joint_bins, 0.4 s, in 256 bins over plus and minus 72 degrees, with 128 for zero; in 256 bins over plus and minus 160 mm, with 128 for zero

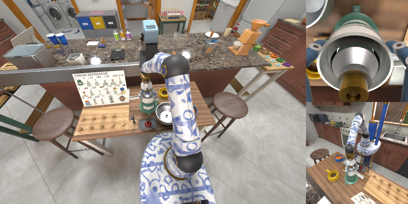R joints -6 40 12 90 -10 52 -41, 557 129 155, -1 0 -100, 47 88 0, 111, tips 0 -67 147, 54 30 147, -54 29 147. Torso joints 576. Base. Head -6 54. Camera 13 143 800, 58 -7 -81, -11 -99 0

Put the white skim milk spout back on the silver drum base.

128 128 128 128 128 128 128 175 128 117 127 145 138 129 111 139 130 128 128 128 128 128 128
